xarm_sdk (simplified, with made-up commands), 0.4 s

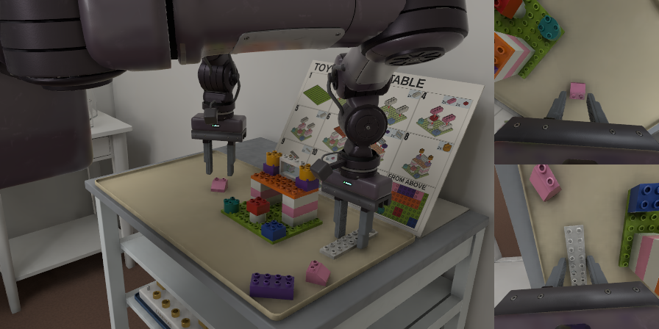R 540 -184 20, 0 0 -100, -2 100 0, 38. L 505 154 53, 0 0 -100, -62 79 0, 37. Base. Camera -60 -610 422, 60 72 -35, 77 -64 0
right.set_servo_cartesian([540.1, -184.2, 20.4, -179.8, 0.0, -179.1])
right.set_gripper_position(295)
left.set_servo_cartesian([504.7, 153.7, 53.4, -179.9, 0.1, -141.9])
left.set_gripper_position(288)
base.move(0.0, 0.0, 0.0)

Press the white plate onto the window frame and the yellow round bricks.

right.set_servo_cartesian([539.5, -183.5, 17.0, -179.8, 0.1, -179.1])
right.set_gripper_position(1)
left.set_servo_cartesian([504.5, 153.7, 53.5, -179.9, 0.1, -141.9])
base.move(-0.1, 0.0, 0.0)
